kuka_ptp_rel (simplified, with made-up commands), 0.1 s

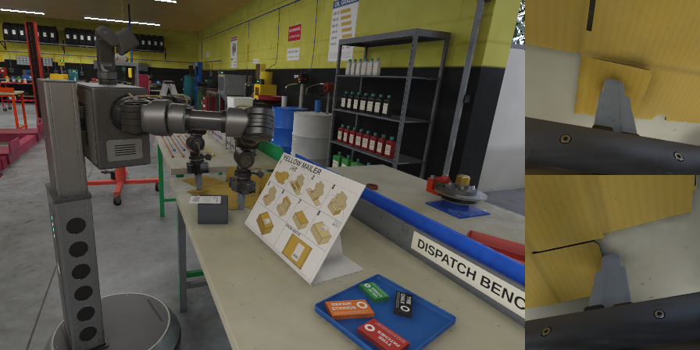R joints 91 41 -113 112 -67 -6 -30, 460 -279 812, 0 4 -100, 15 -99 -4, 0. L joints 89 5 -108 108 -66 -10 20, 416 1 820, 2 -14 -99, 15 -98 14, 0. Torso joints 704. Base. Camera -288 -1354 1327, 60 75 -28, 79 -61 5

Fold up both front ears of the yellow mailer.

R: PTP_REL {A1 0.48, A2 -0.07, A3 0.21, A4 0.38, A5 -0.41, A6 0.36, A7 0.49}
L: PTP_REL {A1 0.01, A2 0.05, A3 0.02, A4 0.06, A5 -0.01, A6 -0.01, A7 0.01}
L: GRIP(0.3)
